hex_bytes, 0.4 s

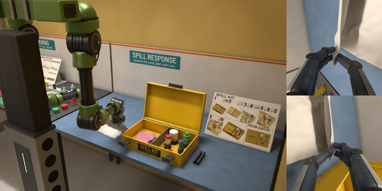R -160 826 1572, 18 60 78, 43 -76 49, 0, tips 0 -6 145, 12 4 146, -12 3 147. L -328 825 1718, 49 67 56, -44 75 -50, 0, tips 0 2 145, 12 -5 147, -12 -6 147. Base. Camera 1736, 0 38 93, 100 1 0

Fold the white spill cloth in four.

80D6E97D5800800800FFF80080080080080080080080080080390D7D6800800800FFF800800800800800800800800800800800800
